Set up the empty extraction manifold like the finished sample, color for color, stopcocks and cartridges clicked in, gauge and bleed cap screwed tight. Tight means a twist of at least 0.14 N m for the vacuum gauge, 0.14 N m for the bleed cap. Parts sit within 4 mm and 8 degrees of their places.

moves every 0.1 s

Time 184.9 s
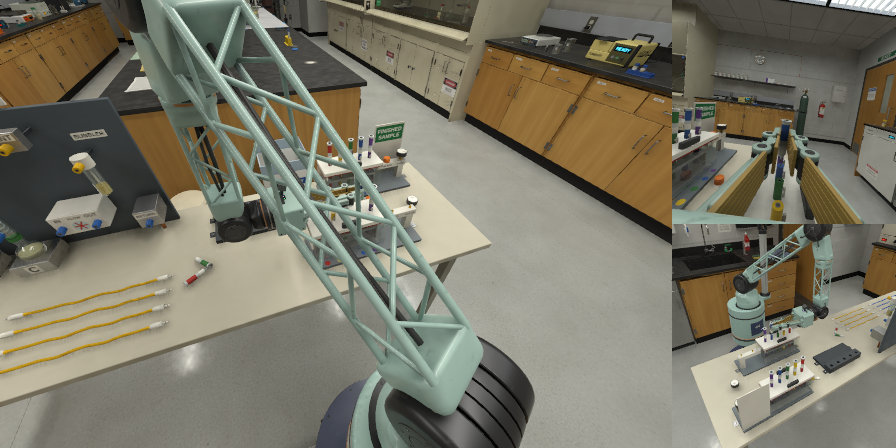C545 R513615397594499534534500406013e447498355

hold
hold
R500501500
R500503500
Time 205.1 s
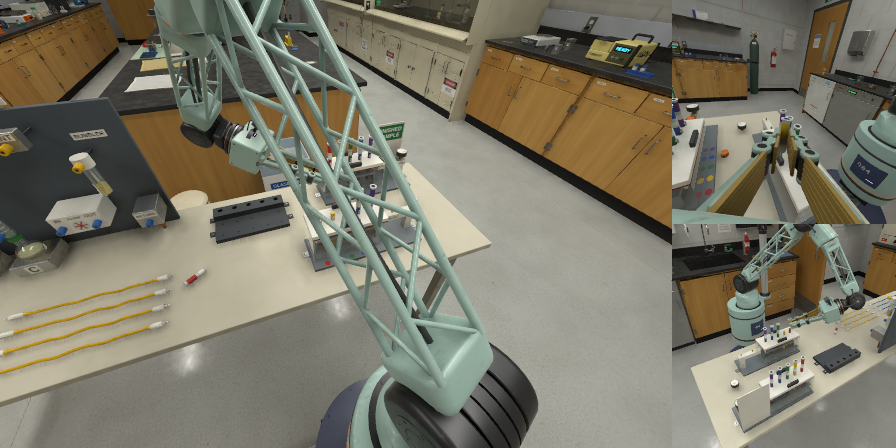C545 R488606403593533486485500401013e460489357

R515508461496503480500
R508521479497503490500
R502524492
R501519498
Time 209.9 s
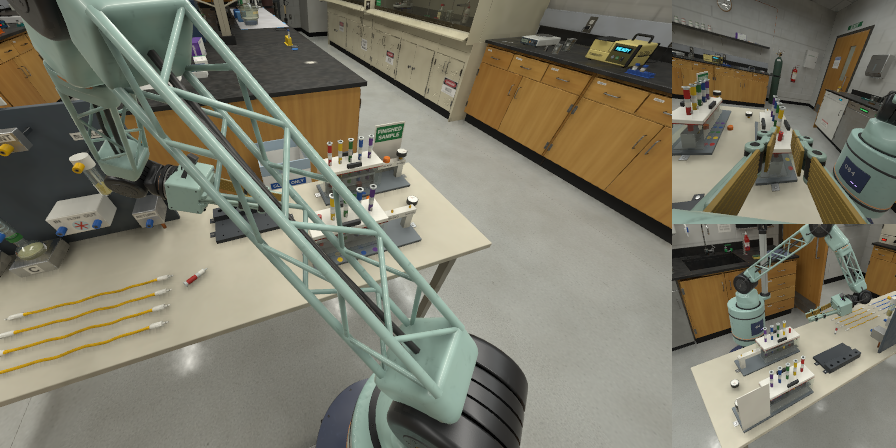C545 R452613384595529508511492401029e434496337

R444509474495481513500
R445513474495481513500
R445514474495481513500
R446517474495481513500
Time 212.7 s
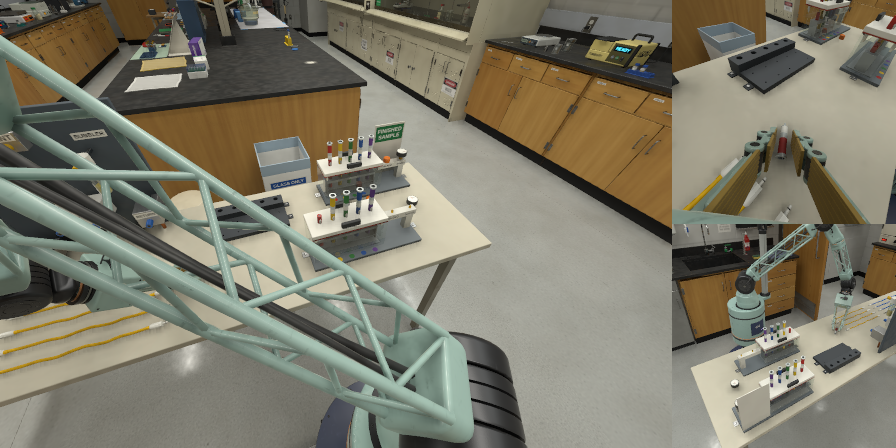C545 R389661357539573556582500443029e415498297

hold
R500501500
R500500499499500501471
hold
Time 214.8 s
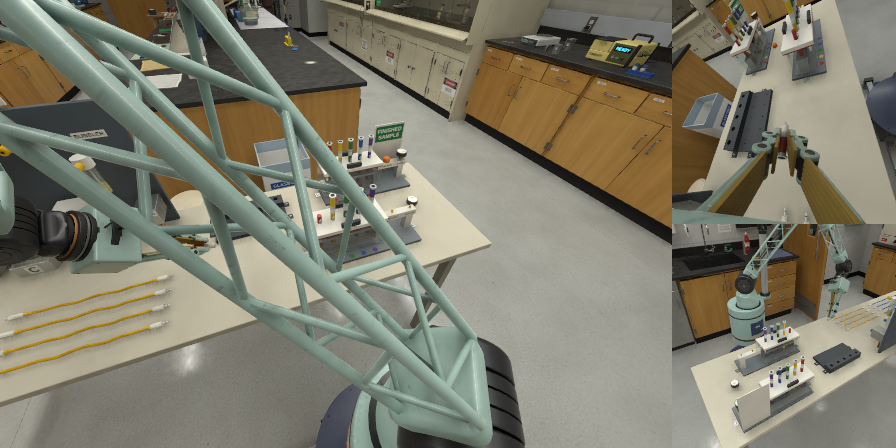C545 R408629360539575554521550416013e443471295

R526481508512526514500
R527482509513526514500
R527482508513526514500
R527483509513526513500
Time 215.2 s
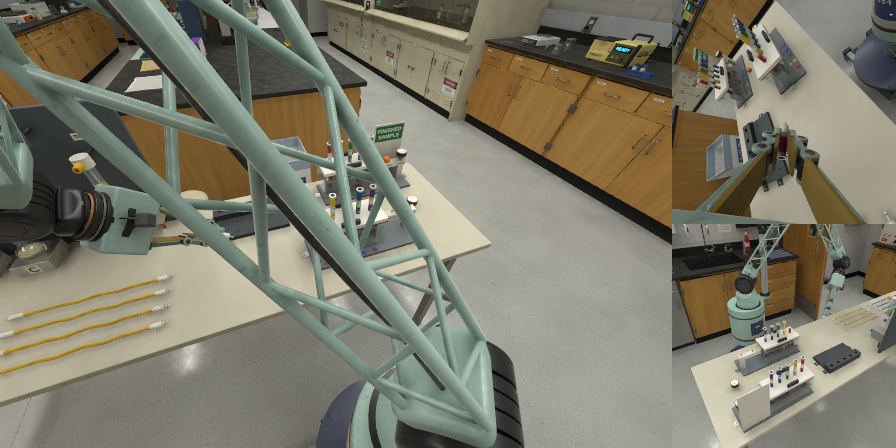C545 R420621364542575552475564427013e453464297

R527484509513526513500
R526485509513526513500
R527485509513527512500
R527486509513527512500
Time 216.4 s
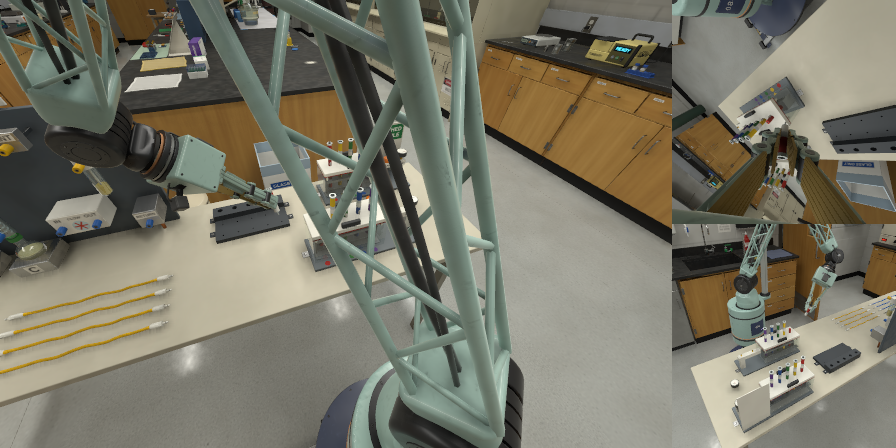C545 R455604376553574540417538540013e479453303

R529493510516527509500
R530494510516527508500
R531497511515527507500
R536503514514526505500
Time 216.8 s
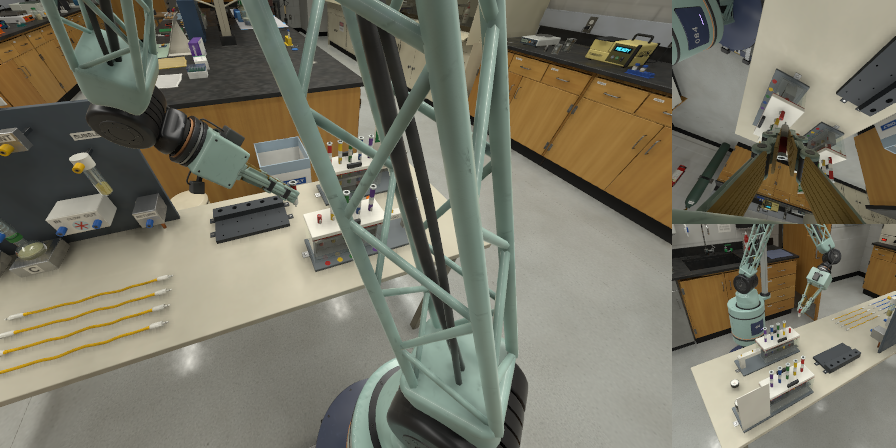C545 R469601381558574533442509581013e485451307

R539510515512524502500
R529519511507517499500
R515525506501509496500
R505522502
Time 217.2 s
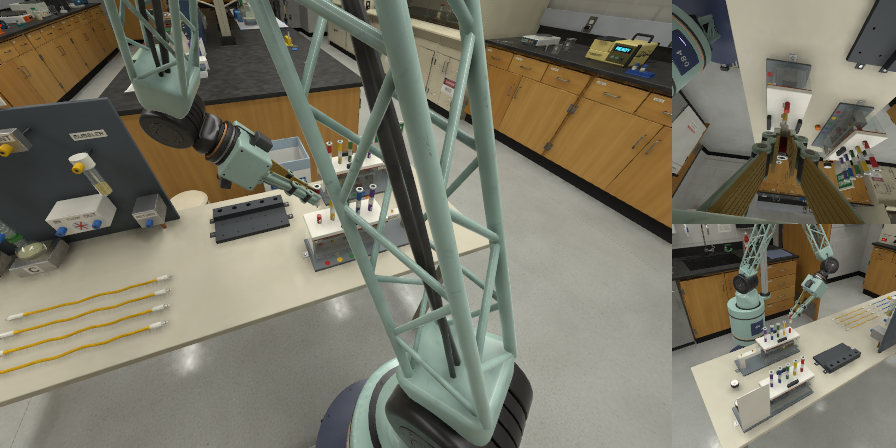C545 R482608386566572523466500594013e482455318

R501517501
R499508499
R499503500
hold
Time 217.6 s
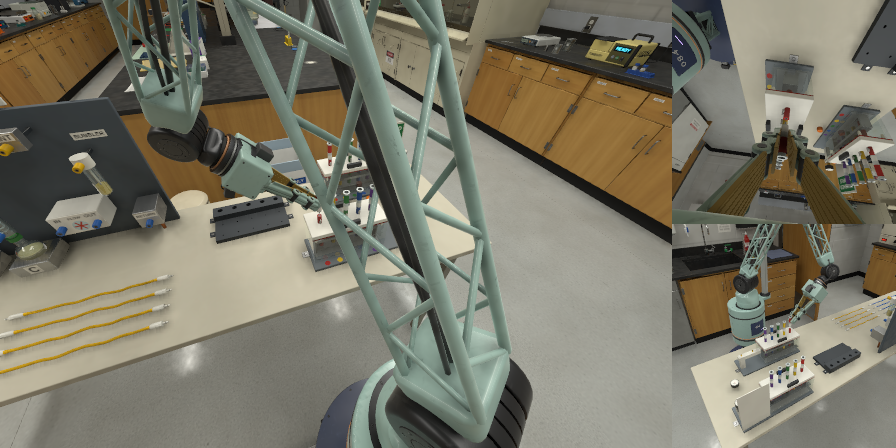C545 R482613386567570524466501594013e478458320

hold
hold
hold
R500501500
R500503500
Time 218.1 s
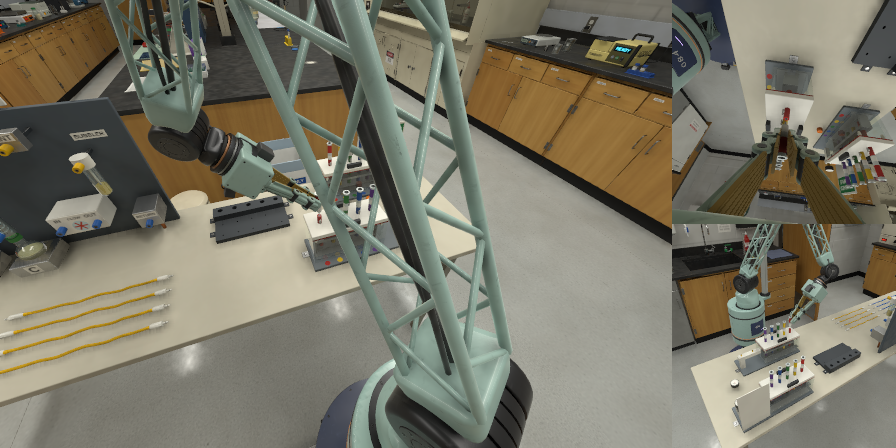C545 R482613386566571524466501594013e479458320

R500504501
R500505501
R500506500
R500506499
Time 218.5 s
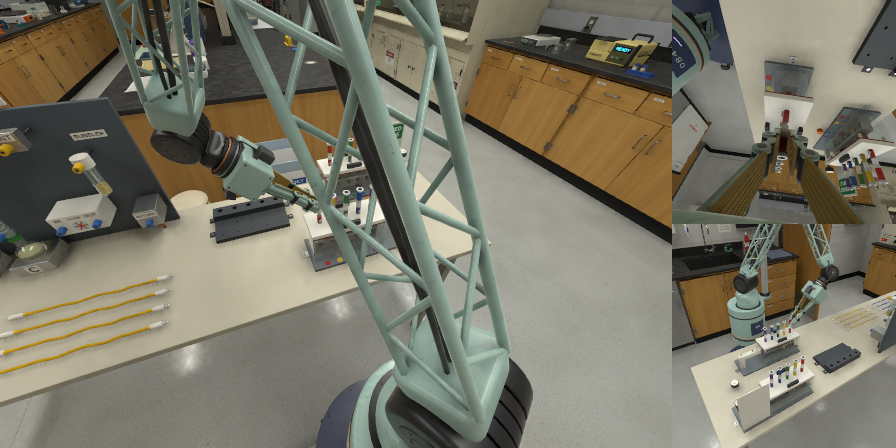C545 R482615386567571523466501594013e477459322

R500505500
R500507500
R500507500
R500508500
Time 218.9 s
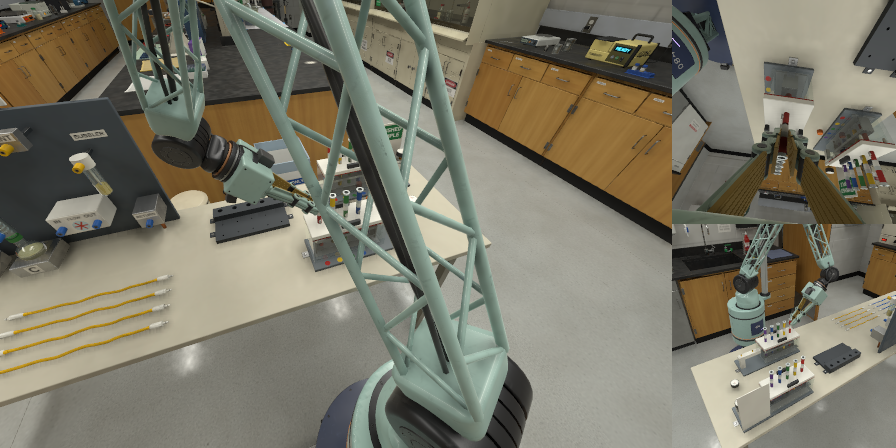C545 R482617386567570524466500594013e476460323

R500508500
R500508500
hold
hold
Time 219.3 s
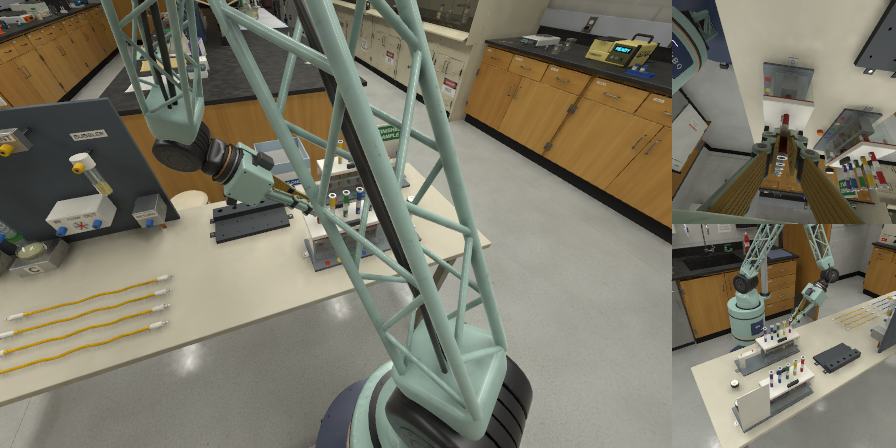C545 R482618386568570524466500594013e474461323

R501504500
R501502500
R501500500
R500500500
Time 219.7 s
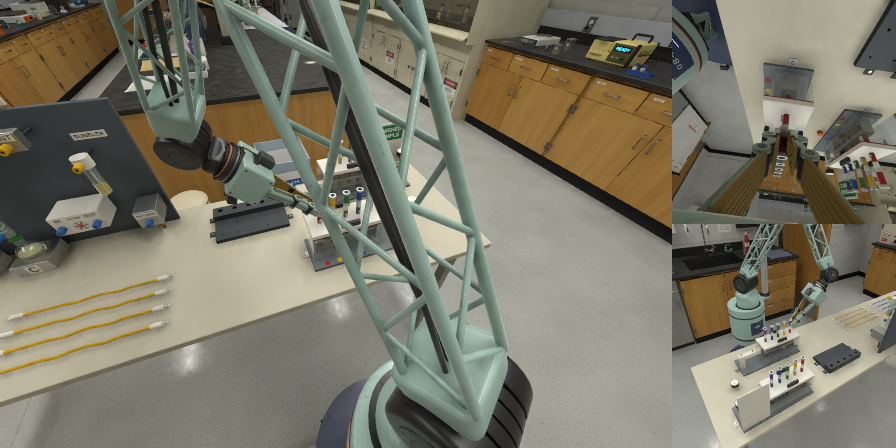C545 R482618386567570524466500594013e475460323

R500500500
hold
hold
R500500500500500500510
R500500500500500500509
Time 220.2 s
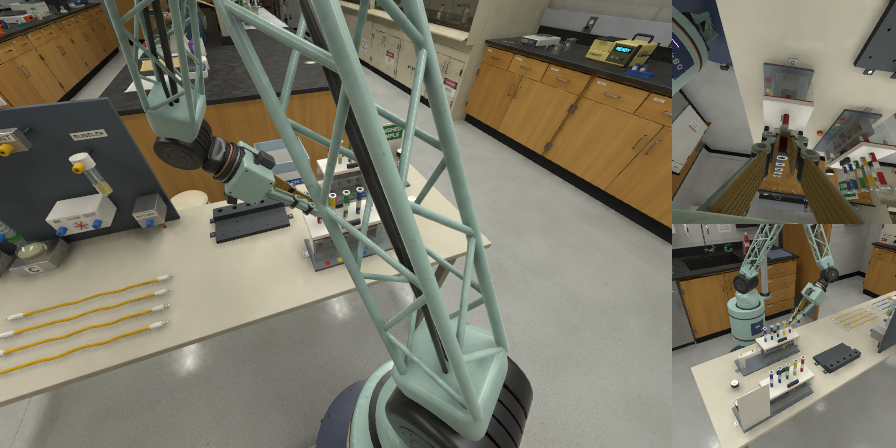C545 R482618386567571524466501594018e475460323

hold
R500499500
hold
hold
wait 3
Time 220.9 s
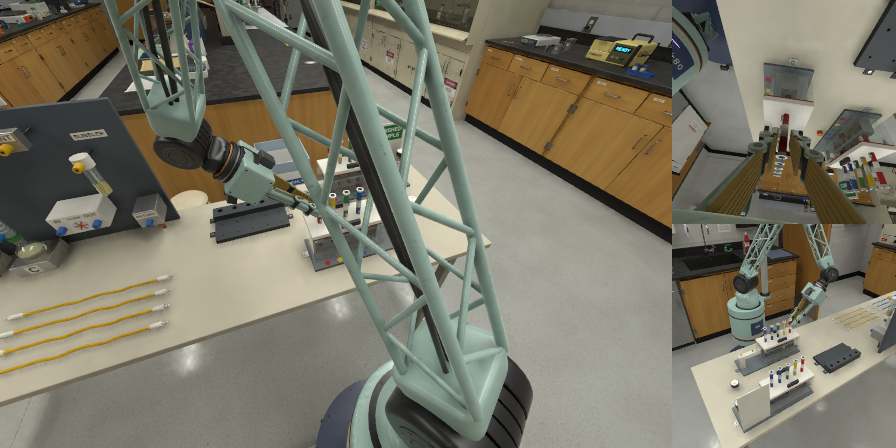C545 R482618386567571524466501594022e476460323

R494490498
R487478497500500500524
R484464500498496501500
R487459510496492502500
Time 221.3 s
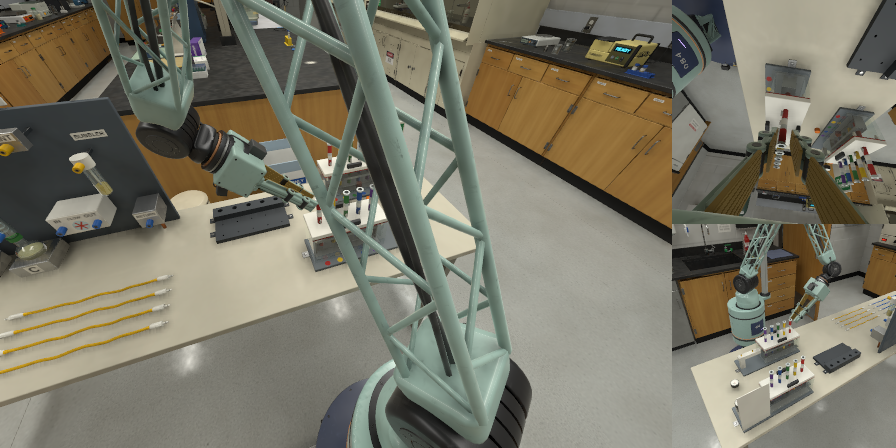C545 R478609386566571525463501593031e480456317

R506470527492485503500
R523490543488478504500
R533504545488475505500
R533510539489475505500
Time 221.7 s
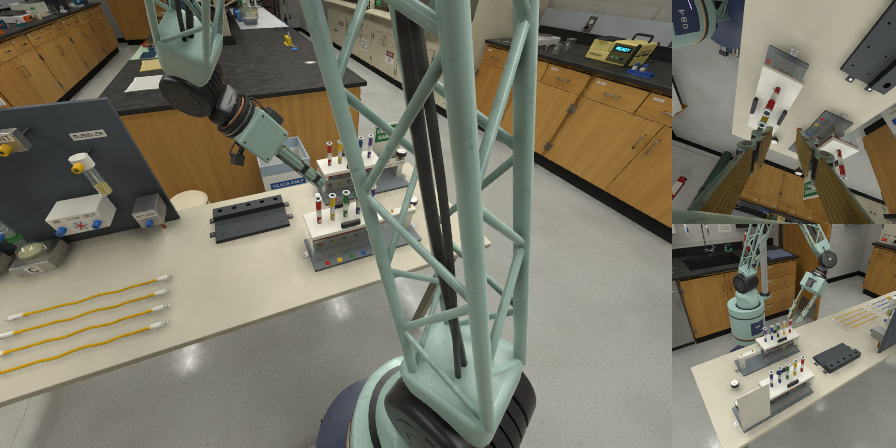C545 R485602401553580529439513578046e495450315

R531513535490476505500
R530516533491477505500
R529516531491477505500
R528517530491478505500
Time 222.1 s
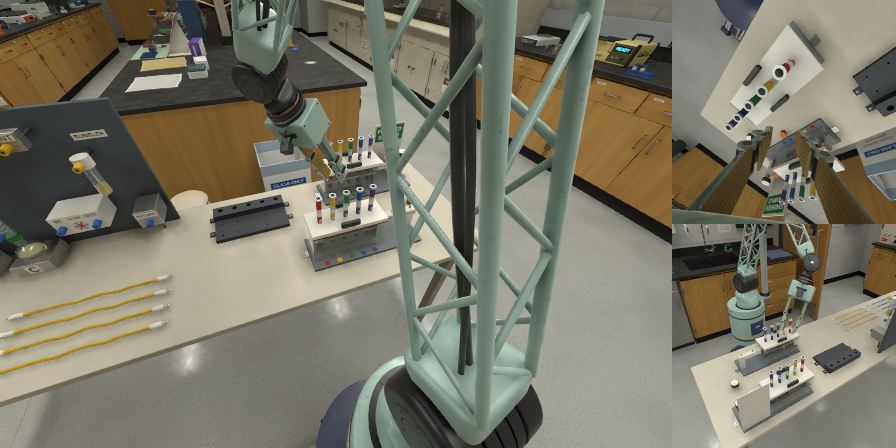C545 R498609415537588529415519550046e508449320

R526517528492480505500
R524517526493481504500
R523516524493482504500
R522517523494484504500
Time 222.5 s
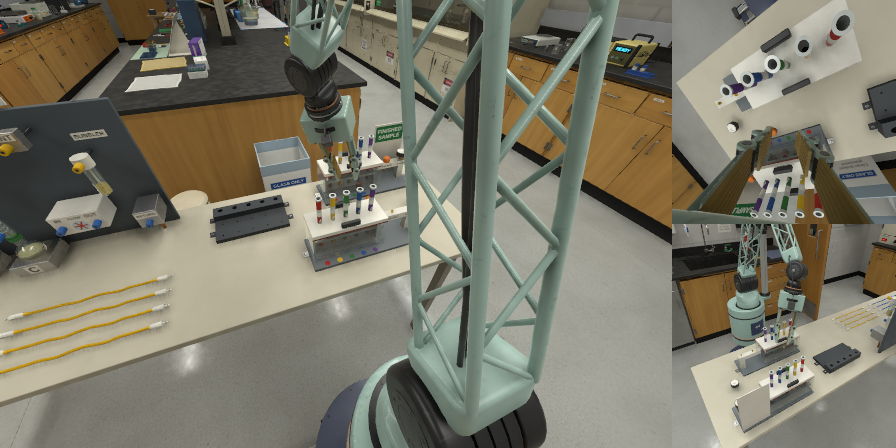C545 R508616426523594525404518521046e516451329

R521516521494485504500
R520517521494484503500
R520519521493484503500
R519519520493485503500
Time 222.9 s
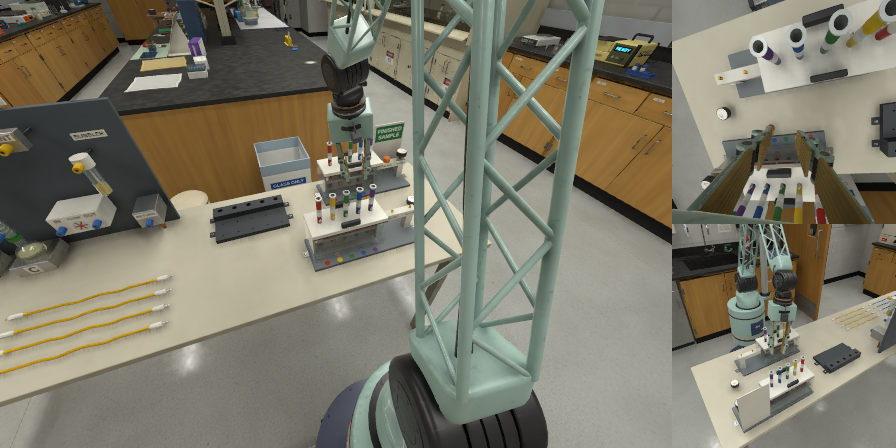C545 R517624436513597518401514496046e523455341

R520521521493484503500
R520523521493483503500
R521526522492483504500
R522534523492483504500
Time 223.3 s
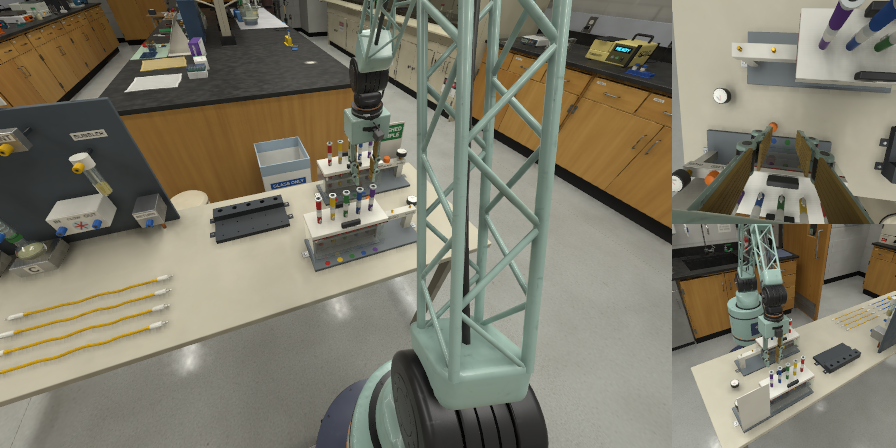C545 R525634445504600507405506470046e530464358

R522542524493484503500
R516542518496489502500
R509535509499495501500
R503524502
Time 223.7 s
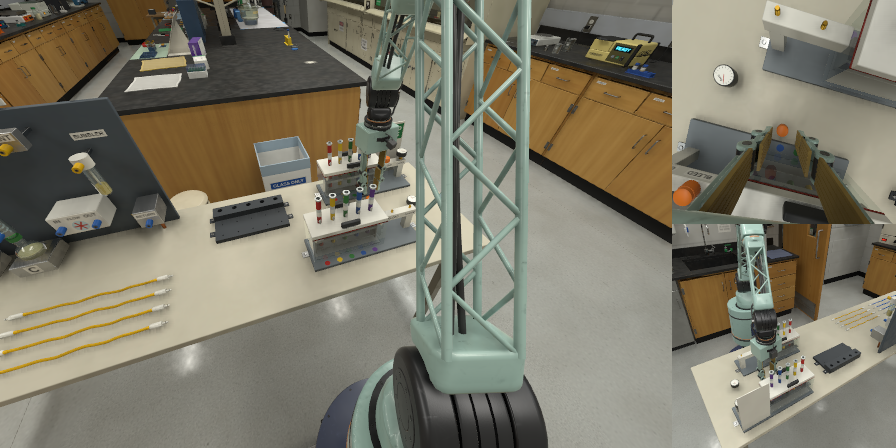C545 R532651453499600498411498454046e535478376

R501517500
R500508499
R500503500
hold
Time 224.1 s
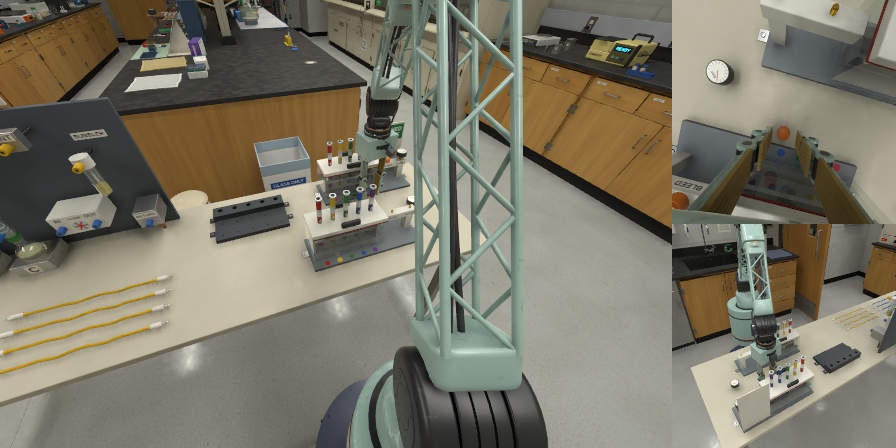C545 R533656453500600500411500454046e535480378

R500500500
hold
hold
R500506500500500500497
R500511500
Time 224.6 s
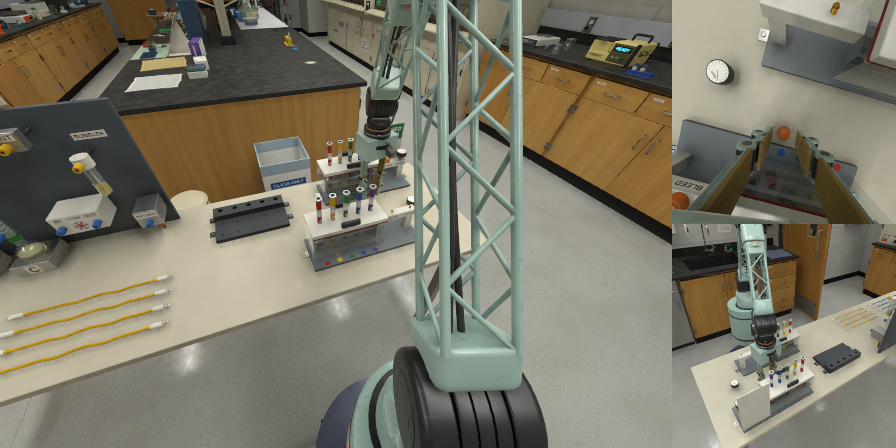C545 R533656453500600500411500454046e535480379

R501514500
R501512499
R500508500
hold
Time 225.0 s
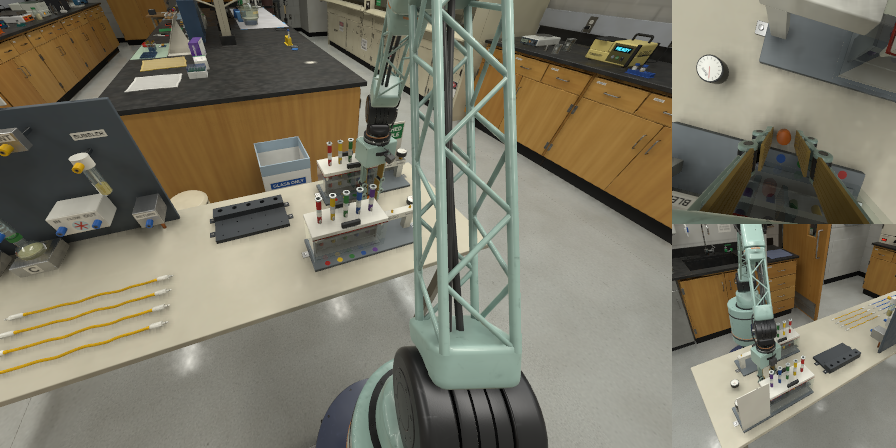C545 R533662453500600500411500454043e535483381

hold
R500500500500500500460
R500500500500500500460
R500500500500500500466
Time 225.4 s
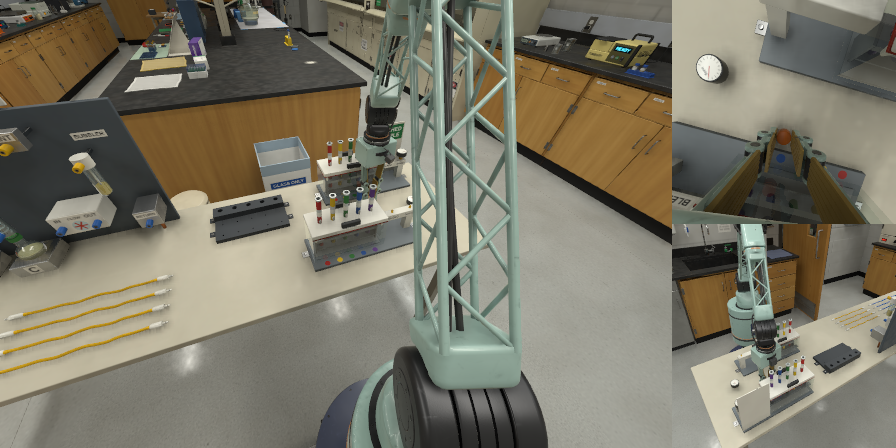C545 R533662453500600500411500454028e535483381

hold
hold
hold
R500487500
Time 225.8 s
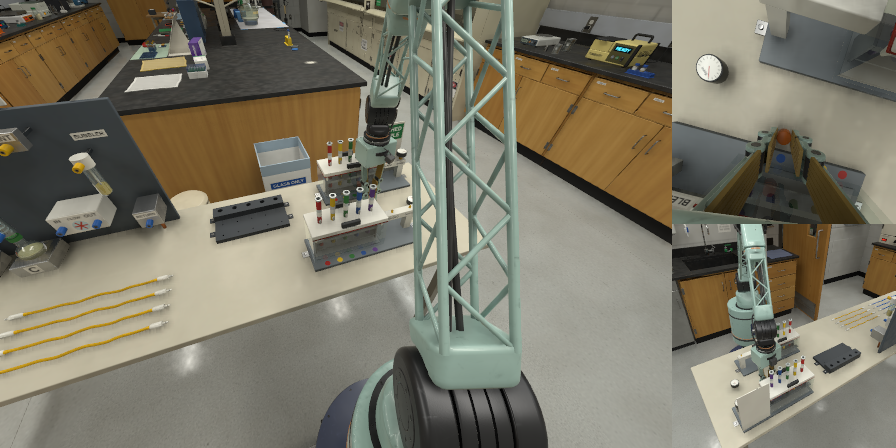C545 R533661452500600500411500454026e535483381

R501473498500498500500
R502463491500488500500
R504464486500477500500
R505469483499471500500
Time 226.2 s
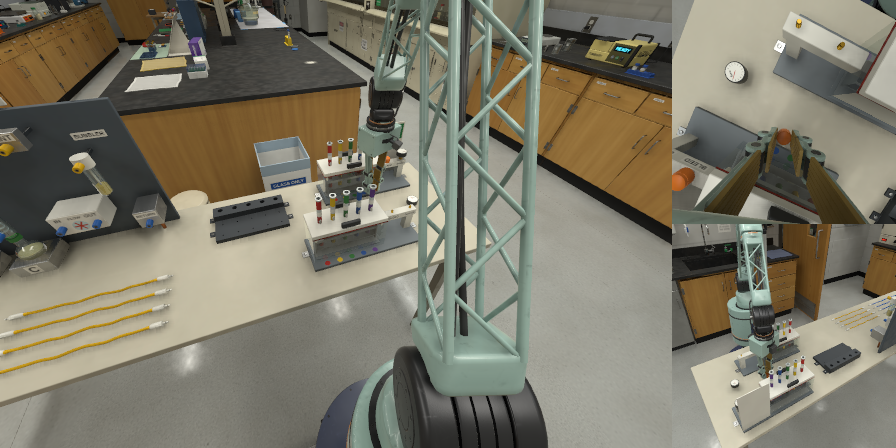C545 R534648449500600501421501438026e536474371

R504476483499469500500
R504482482498468499500
R505482481499467499500
R505482481499467500500
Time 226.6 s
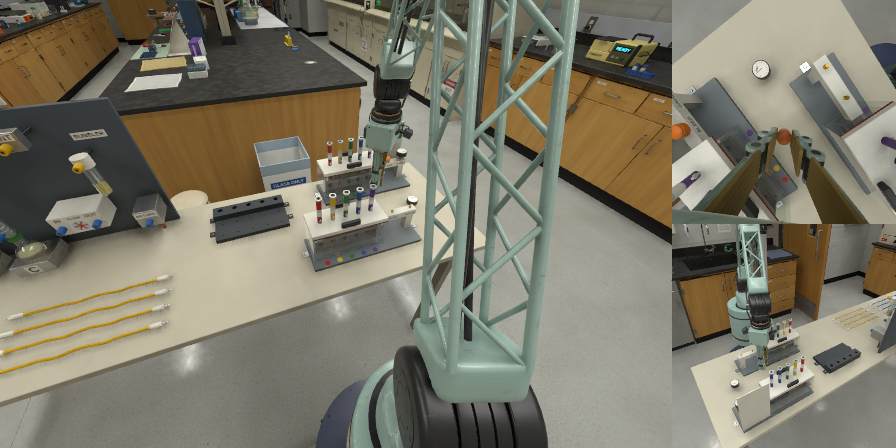C545 R536638441500600501460501408026e537466361

R505483480498467500500
R505484479498468500500
R505485479499468499500
R506485478499467499500
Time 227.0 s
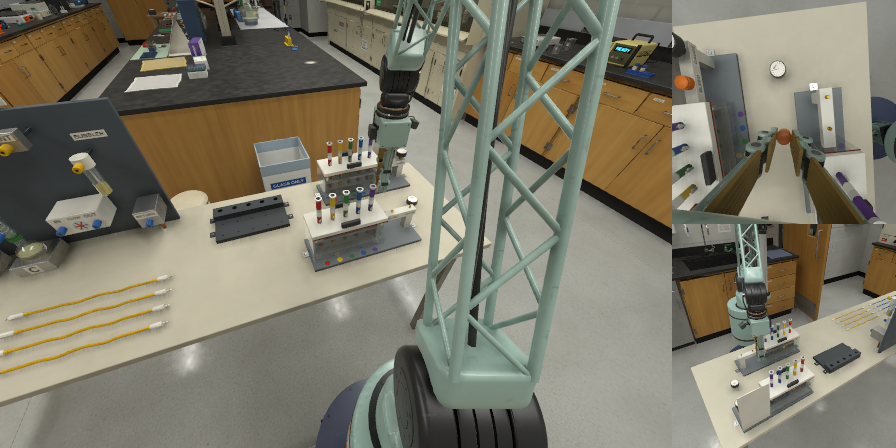C545 R538631432500600501509501400026e538460351

R506487478499468500500
R506488477499468500500
R506488477499467500500
R506489477499467499500
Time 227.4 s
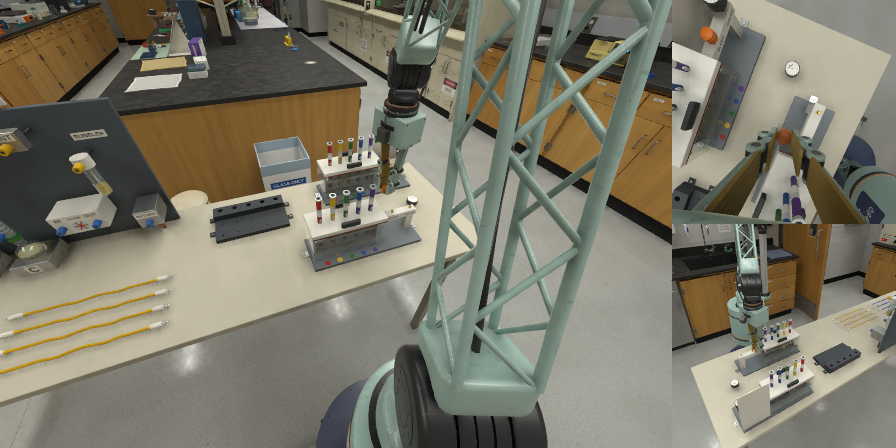C545 R541625421500600502562501421026e540454341

R506491476498468499500
R506494473498469500500
R507498473499470500500
R506508476499477500500
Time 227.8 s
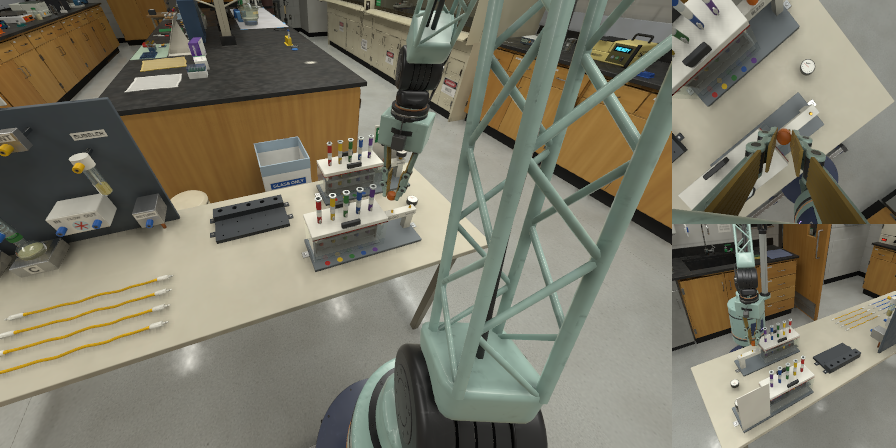C545 R544623410499600501590501457026e541450332

R505517481498485499500
R503519490498493499500
R501515497
R500508500500500500500
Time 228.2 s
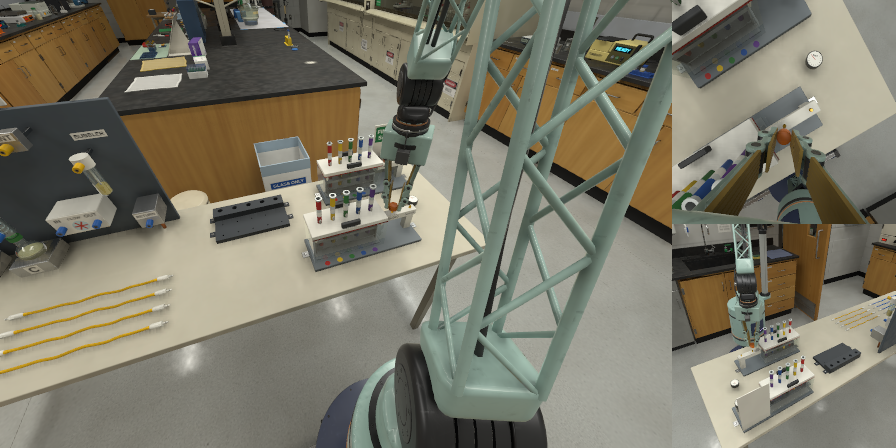C545 R545630406500600499594500466026e542451334

hold
hold
hold
hold
R500502503
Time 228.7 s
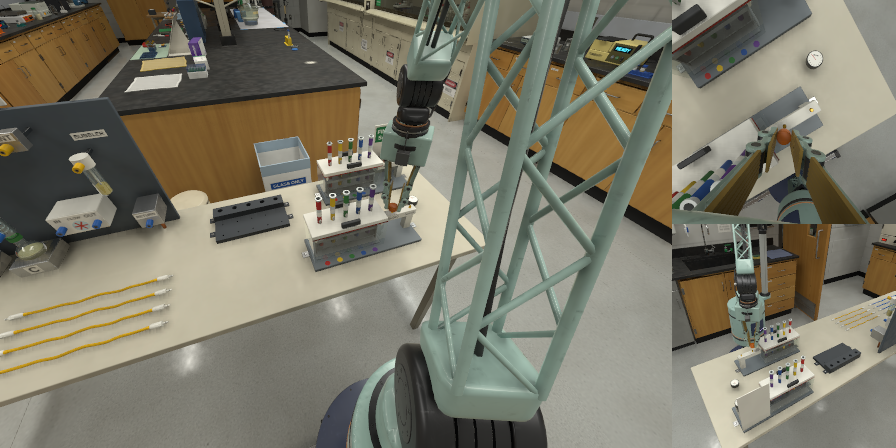C545 R545630406500600500594500466026e542451335

R501503505
R502504506
R502504505
R501505505
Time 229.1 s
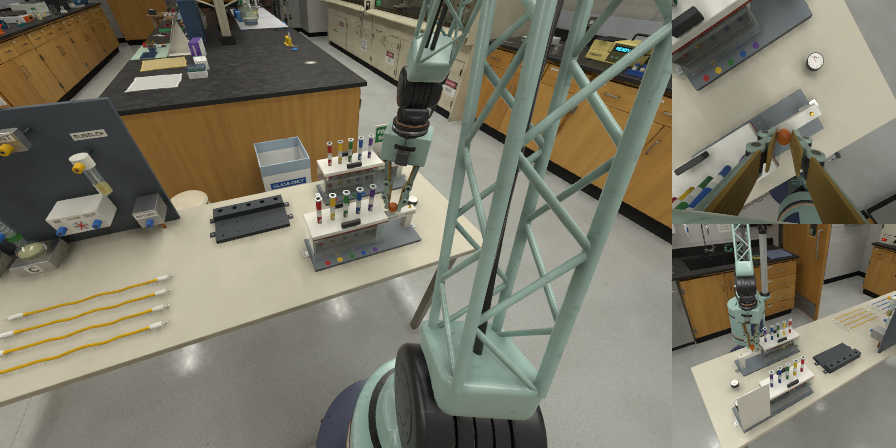C545 R546632408500600500594500466026e542453338

R501505503
R501504502
R500504500
R500504500
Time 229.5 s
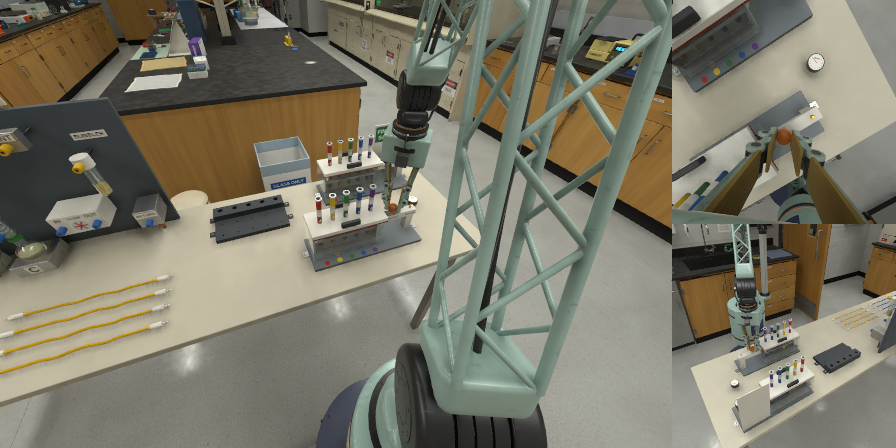C545 R546634409500600500594500466026e542454340

R500504500
R500504500
R500503500
hold
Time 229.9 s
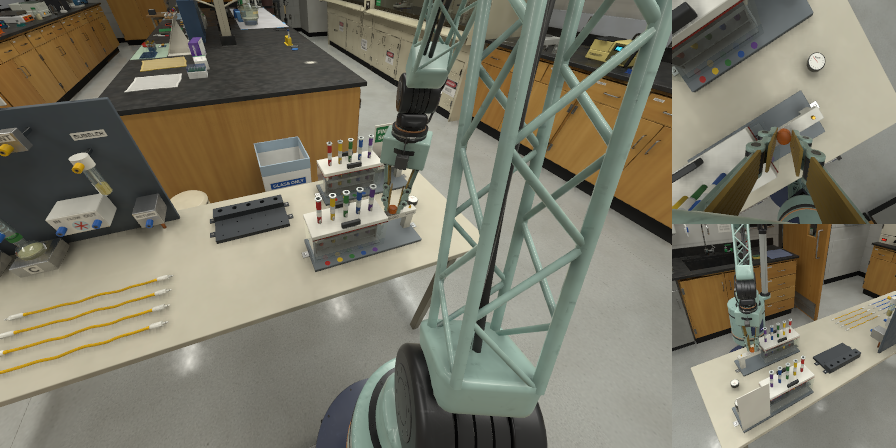C545 R546635409500600500594500466026e543454341

hold
R500501499500516500500
R500501499500533500500
R500501499500540500500
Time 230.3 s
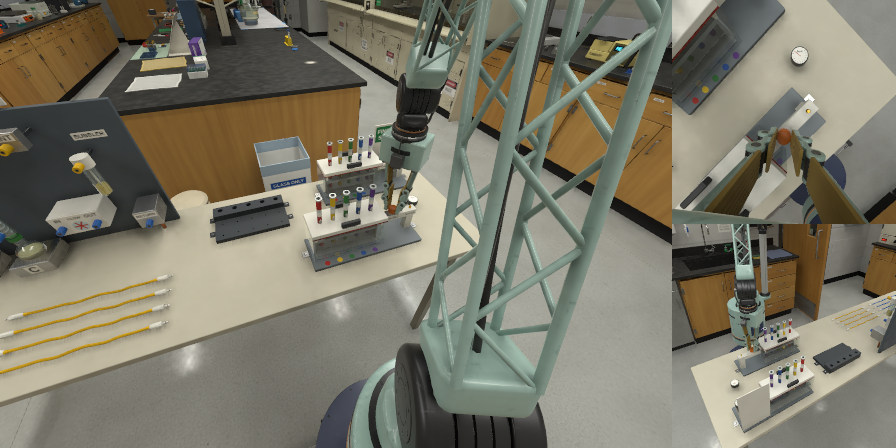C545 R546635409500600500583500444026e543454341

R499501499500540500500
R499501499500540500500
R500501499500540500500
R500501499500540501500
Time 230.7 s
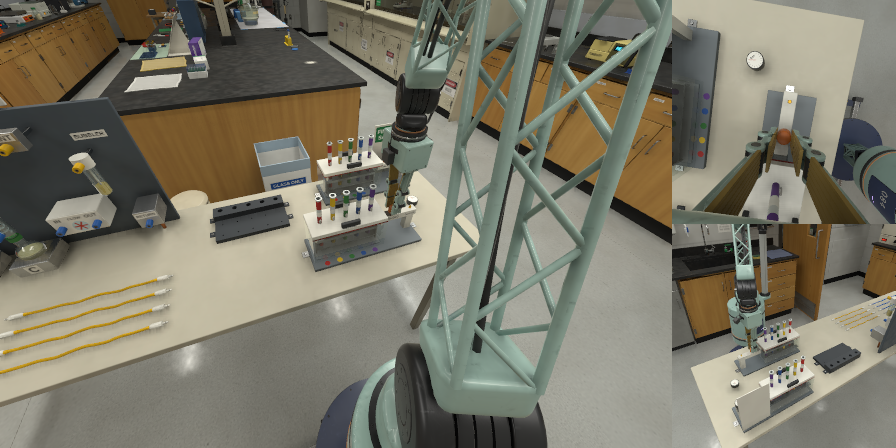C545 R546636409500600500536500407026e542454341

R500501499500540501500
R500501499500540500500
R500501499500541500500
R500501499500541500500
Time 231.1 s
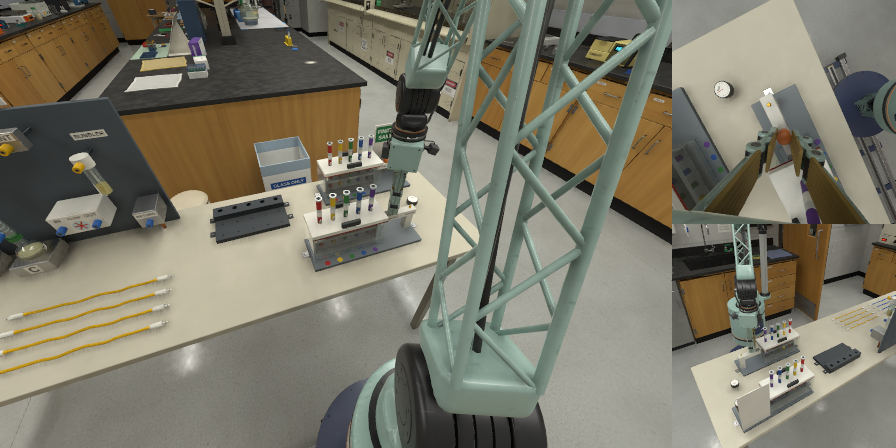C545 R546636409500600500469500405026e542454341

R500501499500540501500
R500501499500540500500
R500501499500540500500
R500501499500540500500
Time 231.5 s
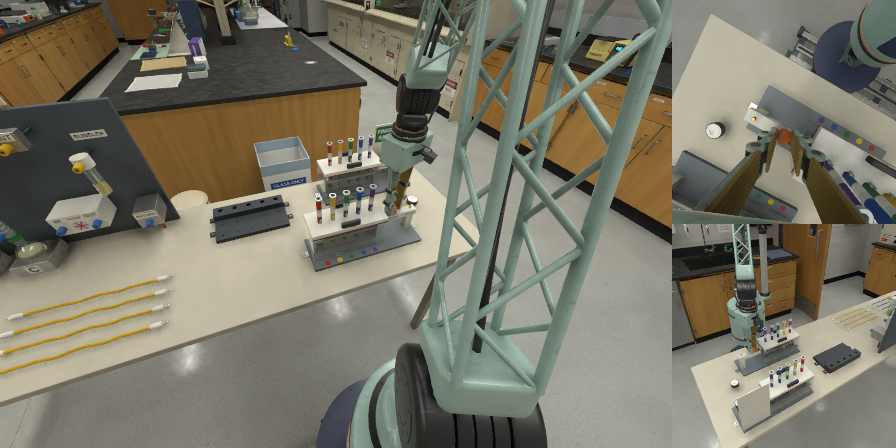C545 R546636409500600500420500440026e542454341

R500501499500540500500
R500501499500540500500
R500501499500541500500
R500501499500540500500
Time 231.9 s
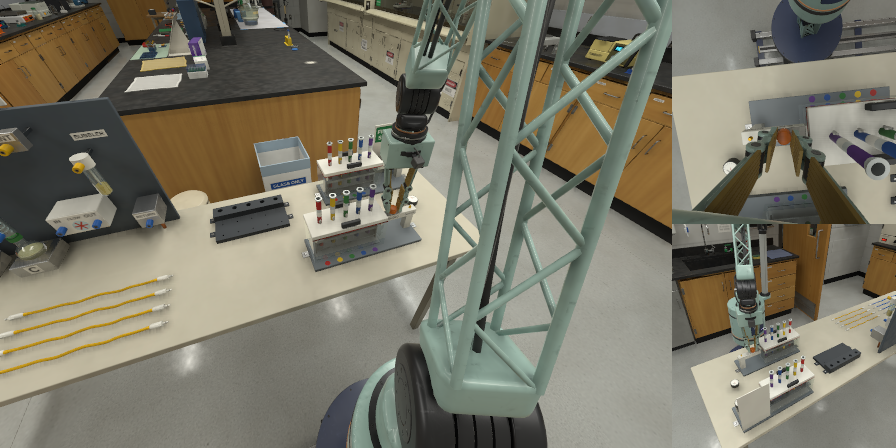C545 R546636409500600501401500490026e542454341

R500501499499540500500
R500501499500540501500
R500501499500540501500
R500501499500540500500
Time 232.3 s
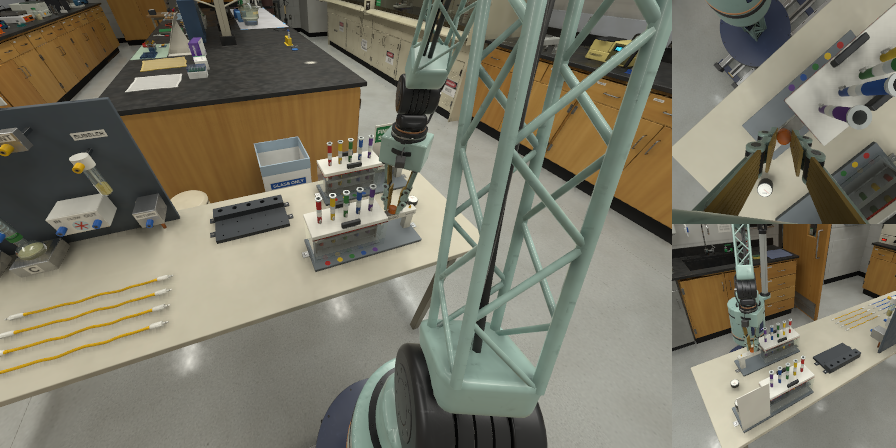C545 R546636409500600501413500549026e542454341

R499501499499540501500
R499501499500540501500
R500501499500540501500
R500501499500540500500
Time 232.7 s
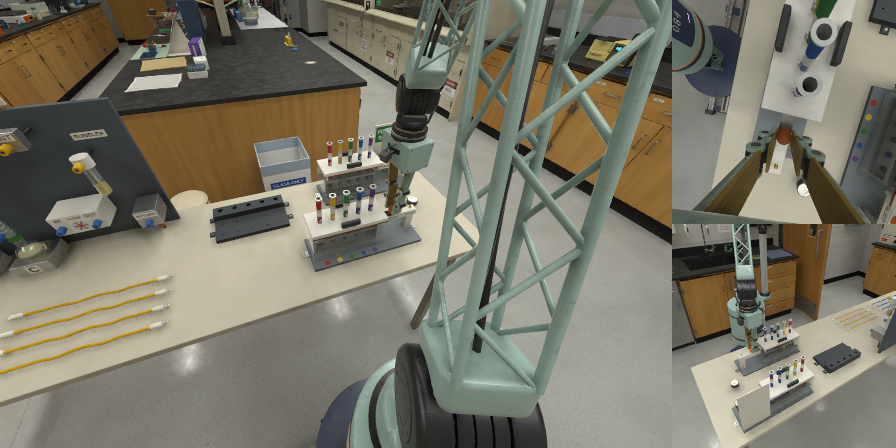C545 R546636409500600500463500593026e542454341

R500501499500541500500
R499501499500540500500
R499501499500540501500
R500501499500540501500
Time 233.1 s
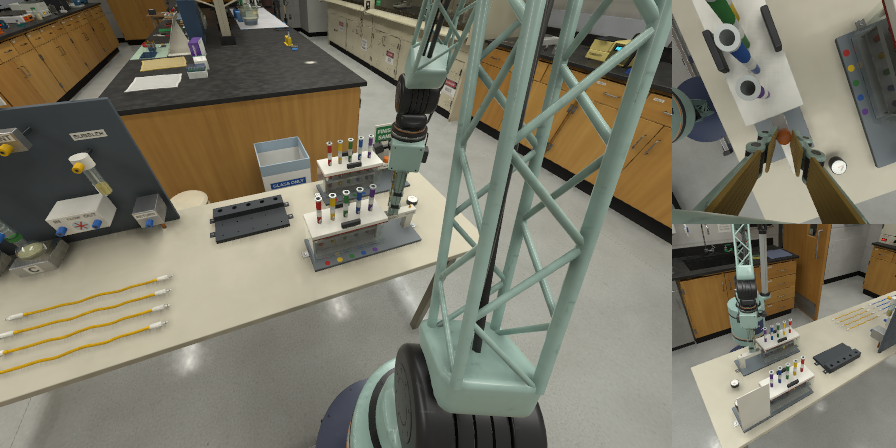C545 R546636409501600500516500599026e542454341

R500501499500540501500
R499501499500540500500
R499501499500540500500
R499501499500540500500
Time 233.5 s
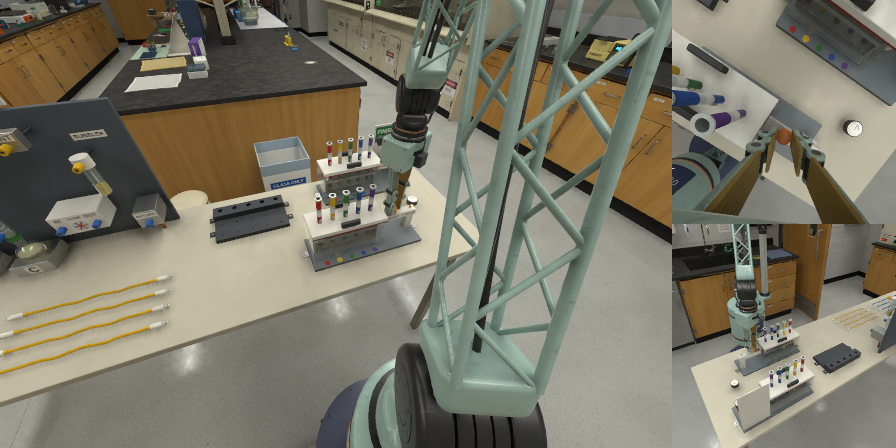C545 R546636409500600500575500566026e542454341

R500501499500539500500
R500501499500538500500
R500501499500533500500
R499501499500518500500
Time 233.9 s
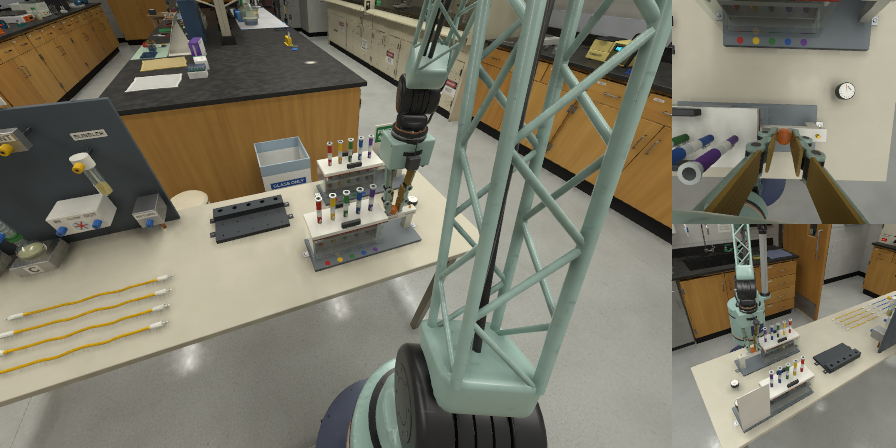C545 R546636409500600500598500520026e542454341

hold
R499501499500501500500
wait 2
R500500500
hold
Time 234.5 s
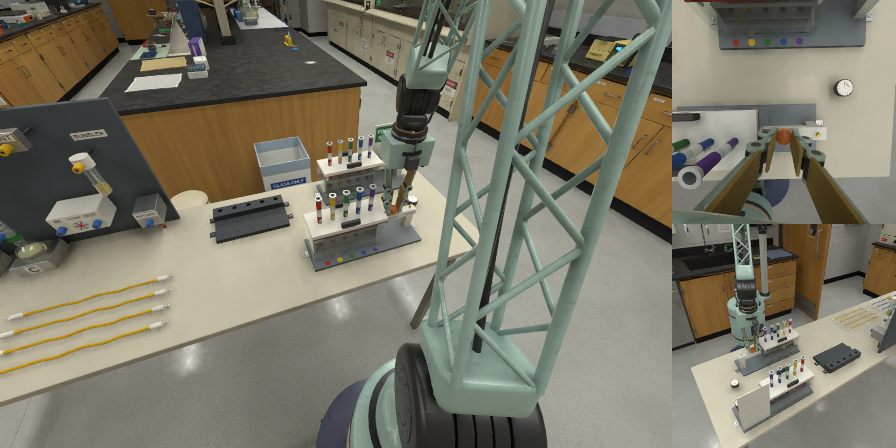C545 R546636409500600500598500518026e542454341

hold
hold
R500500500500500500510
R500500500500500500506
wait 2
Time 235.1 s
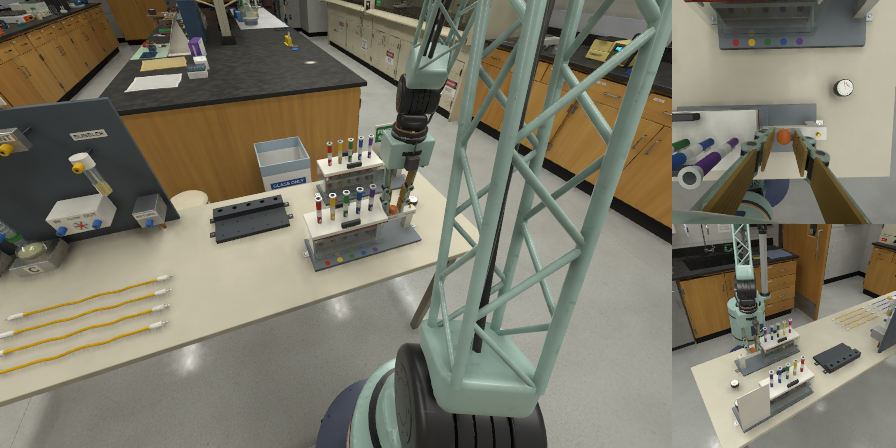C545 R546636409500600500598500518035e542454341

hold
hold
R500500500500497500500
R500501500500484500500
